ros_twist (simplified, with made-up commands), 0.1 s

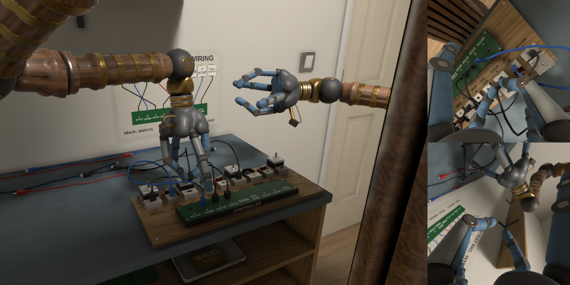R 583 -111 253, 33 94 0, 0 0 100, 24, tips 0 -22 179, 146 0 158, 0 21 178, -146 0 157. L 495 102 71, -19 0 -98, 1 100 0, 8, tips 0 13 178, 116 0 177, 0 -14 178, -116 0 177. Base. Camera -176 386 451, 82 -44 -37, -47 -88 1

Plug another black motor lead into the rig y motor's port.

right_twist: {linear: {x: 0.000, y: 0.000, z: 0.000}, angular: {x: 0.00, y: 0.00, z: 0.00}}
right_gripper: {position: 0.024}
right_thumb: {thumb_x: 0.000, thumb_y: 0.000, thumb_z: 0.000}
right_index: {index_x: 0.000, index_y: 0.000, index_z: 0.000}
right_middle: {middle_x: 0.000, middle_y: 0.000, middle_z: 0.000}
right_ring: {ring_x: 0.000, ring_y: 0.000, ring_z: 0.000}
left_twist: {linear: {x: 0.000, y: 0.000, z: 0.000}, angular: {x: 0.00, y: 0.00, z: 0.00}}
left_gripper: {position: 0.000}
left_thumb: {thumb_x: 0.000, thumb_y: 0.000, thumb_z: 0.000}
left_index: {index_x: 0.000, index_y: 0.000, index_z: 0.000}
left_middle: {middle_x: 0.000, middle_y: 0.000, middle_z: 0.000}
left_ring: {ring_x: 0.000, ring_y: 0.000, ring_z: 0.000}
cmd_vel: {linear: {x: 0.000, y: 0.000}, angular: {z: 0.00}}
